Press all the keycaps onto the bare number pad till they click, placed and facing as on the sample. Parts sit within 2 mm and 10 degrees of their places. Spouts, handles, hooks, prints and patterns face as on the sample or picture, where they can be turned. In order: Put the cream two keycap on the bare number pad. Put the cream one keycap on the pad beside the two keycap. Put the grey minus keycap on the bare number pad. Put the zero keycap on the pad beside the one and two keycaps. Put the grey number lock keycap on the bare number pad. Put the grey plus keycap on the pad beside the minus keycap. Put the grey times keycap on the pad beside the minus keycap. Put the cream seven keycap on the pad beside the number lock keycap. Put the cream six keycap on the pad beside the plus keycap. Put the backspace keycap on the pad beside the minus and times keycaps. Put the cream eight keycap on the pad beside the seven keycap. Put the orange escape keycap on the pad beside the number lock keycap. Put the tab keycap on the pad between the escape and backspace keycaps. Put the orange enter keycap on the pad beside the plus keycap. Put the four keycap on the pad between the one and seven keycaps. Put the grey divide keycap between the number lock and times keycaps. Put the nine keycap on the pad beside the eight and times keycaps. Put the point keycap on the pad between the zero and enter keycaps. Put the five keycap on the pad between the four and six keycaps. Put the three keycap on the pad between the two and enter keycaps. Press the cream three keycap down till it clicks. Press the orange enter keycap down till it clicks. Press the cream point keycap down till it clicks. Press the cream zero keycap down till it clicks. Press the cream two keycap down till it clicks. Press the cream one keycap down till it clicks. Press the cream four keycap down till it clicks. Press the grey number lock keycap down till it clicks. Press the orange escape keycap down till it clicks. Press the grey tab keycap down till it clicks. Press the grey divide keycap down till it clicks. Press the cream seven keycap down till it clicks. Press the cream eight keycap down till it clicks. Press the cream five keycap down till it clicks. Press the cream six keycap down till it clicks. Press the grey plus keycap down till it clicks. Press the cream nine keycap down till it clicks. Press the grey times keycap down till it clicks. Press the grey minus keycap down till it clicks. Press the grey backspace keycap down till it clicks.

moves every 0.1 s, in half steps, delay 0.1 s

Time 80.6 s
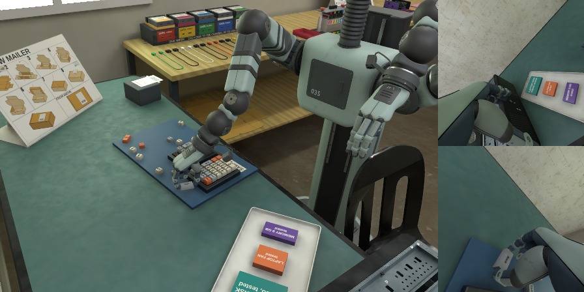C533 R481655449500600500409500460021t513515605i513563605m505536560r492534553e525555508 L576592402500600501575499566081t513510603i518411604m503411605r489410602e659549426

R484488565501414498500
R484500567501408498500
R484502565501406498500
R484500565501404498500
R484498567501404498500
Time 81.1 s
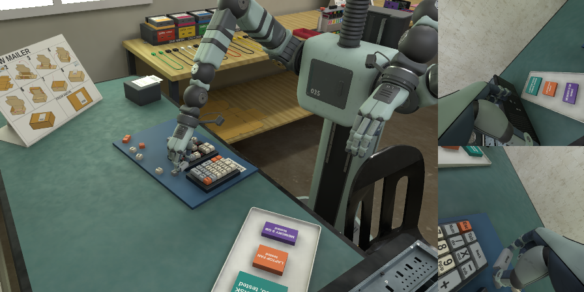C533 R477652466500600501468501405021t513515604i513563605m505536558r492534552e509552532 L576591402500600501575499566081t513510603i518411604m503411605r489410602e659549425

R485500568499406497500
R486500566498408499500
R486500562500412500500
R487502553501422498500
R492504538501446498500
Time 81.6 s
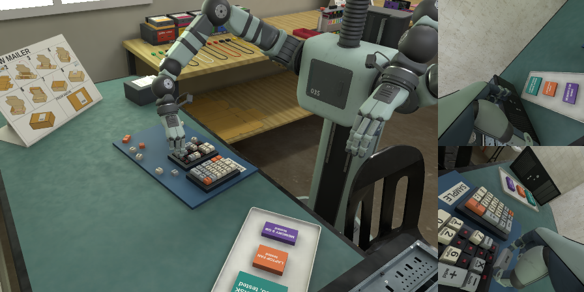C533 R472652483500600500551500414021t513515604i513563605m505536558r492534552e499563540 L576591403500600501575499566081t513510603i518411604m503411605r489410602e659549425

R498504523502470501500
R502502510502488501500
R501498503500496500500
R502498501
hold
